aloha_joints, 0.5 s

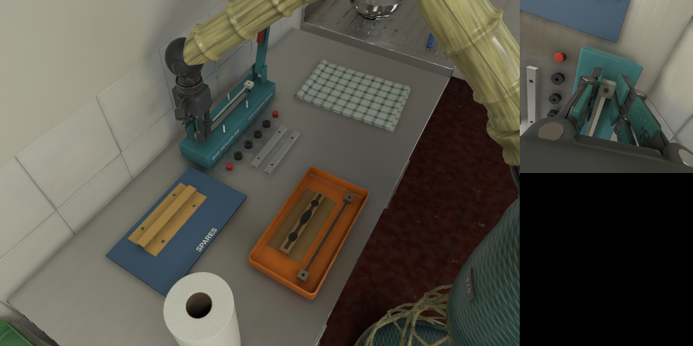R joints 136 12 4 84 -14 -53 112, 850 -306 96, -1 0 -100, 95 -31 -1, 21. Torso joints 608. Base. Camera 520 365 832, 15 -60 -78, -97 -23 -1
[2.380, 0.202, 0.073, 1.474, -0.247, -0.925, 1.950, 0.19, 0.608, 0.000, 0.000, 0.000]

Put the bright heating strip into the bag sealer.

[2.374, 0.201, 0.071, 1.477, -0.244, -0.916, 1.952, 0.12, 0.608, 0.000, 0.000, 0.000]
